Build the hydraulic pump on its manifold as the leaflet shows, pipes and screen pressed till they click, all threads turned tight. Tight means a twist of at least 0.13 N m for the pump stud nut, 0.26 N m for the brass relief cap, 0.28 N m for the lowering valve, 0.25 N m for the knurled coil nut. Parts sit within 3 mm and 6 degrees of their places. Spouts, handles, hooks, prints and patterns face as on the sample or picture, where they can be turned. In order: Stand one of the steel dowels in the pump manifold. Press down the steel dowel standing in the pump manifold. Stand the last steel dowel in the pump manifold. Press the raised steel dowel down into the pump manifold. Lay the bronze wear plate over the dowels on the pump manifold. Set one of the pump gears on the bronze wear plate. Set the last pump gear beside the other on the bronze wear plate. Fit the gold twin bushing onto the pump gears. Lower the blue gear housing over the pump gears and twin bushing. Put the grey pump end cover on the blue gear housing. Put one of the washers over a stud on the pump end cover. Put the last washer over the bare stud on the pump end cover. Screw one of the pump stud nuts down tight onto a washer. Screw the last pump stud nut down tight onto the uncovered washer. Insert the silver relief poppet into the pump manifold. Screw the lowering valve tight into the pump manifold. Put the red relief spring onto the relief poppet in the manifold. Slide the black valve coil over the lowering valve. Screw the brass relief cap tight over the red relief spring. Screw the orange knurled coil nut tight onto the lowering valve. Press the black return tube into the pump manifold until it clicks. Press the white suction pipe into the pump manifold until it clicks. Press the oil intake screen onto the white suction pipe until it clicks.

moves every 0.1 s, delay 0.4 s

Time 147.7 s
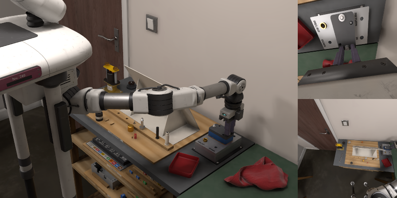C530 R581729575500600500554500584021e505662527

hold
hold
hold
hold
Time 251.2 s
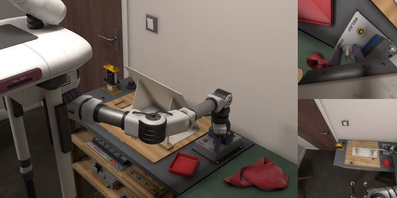C530 R567740566499600500501500600036e498675508

hold
R500500500500509500500
R500500500500521500500
R500500500500535500500
R500500500500547500500e500504500
R500500500500553500500
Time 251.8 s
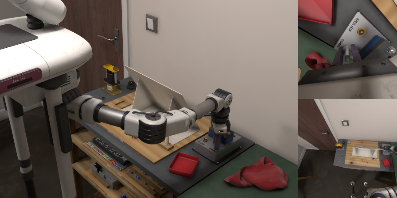C530 R567740566499600500502500600025e498675508

R500500500499554500500
R500500500499554500500
R500500500500554500500
R500500500500554500500
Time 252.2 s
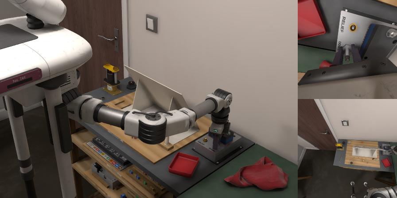C530 R567740566500600501557500582025e498676508

R500500500500554501500
R500500500500554501500e500505501
R500500500500554501500
R500500500500555501500
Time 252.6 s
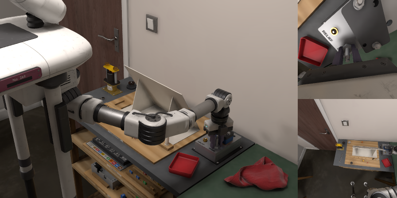C530 R567740566500600500599500515025e498676508

R500500500500555501500
R500500500500554501500
R499500500500554501500
R499500500500554501500
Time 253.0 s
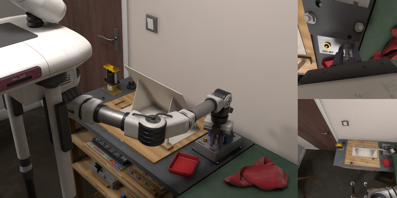C530 R567740566500600500578500438025e498678508

R499500500500554501500
R500500500500554501500
R500500500501554501500e500504500
R500500500501554500500
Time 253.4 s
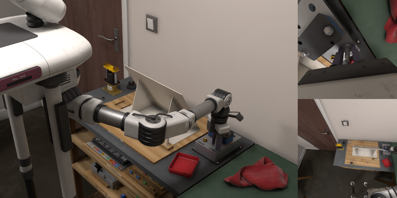C530 R567740566500600500508500400025e498678508

R500499500500554500500
R500499500500554500500e500506501
R500499500501554500500
R500499500500554500500
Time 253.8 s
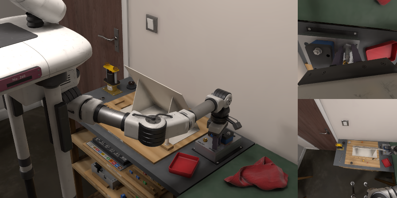C530 R567740566500600500433500426025e498679508

R500499500500552500500
R500499500501541500500
R500499500500527500511
R500499500500513500500
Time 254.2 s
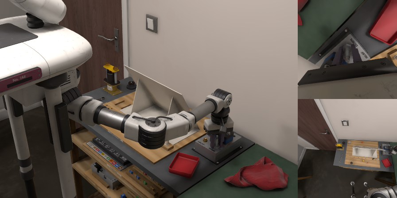C530 R567740566500600500400500498025e498681508

hold
hold
R500500500500496500500
R500501500500482500500
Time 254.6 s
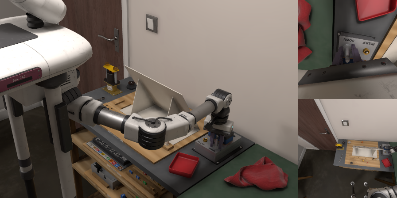C530 R567740566500600500413500549025e498681508

R500501500500466500500
R500500500500454500500
R500500500500448500500
R500500500500445500500
